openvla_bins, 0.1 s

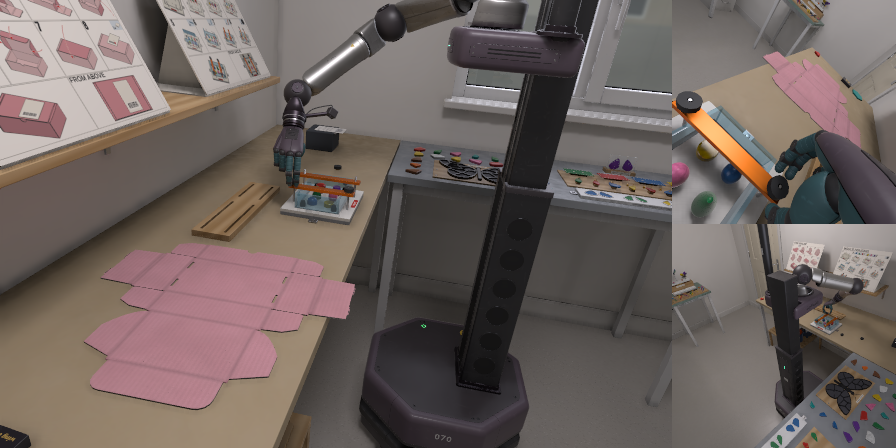R -113 -124 1275, -8 90 42, -5 42 -91, 35, tips 15 22 124, 24 71 126, 6 72 125, -10 41 64, -22 40 58. Base. Camera 1294, 7 -91 -42

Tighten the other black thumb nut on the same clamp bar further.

128 128 127 130 93 112 93 128 128 128 128 128 128 128 128 128 128 128 128 128 128 128 128 128 128
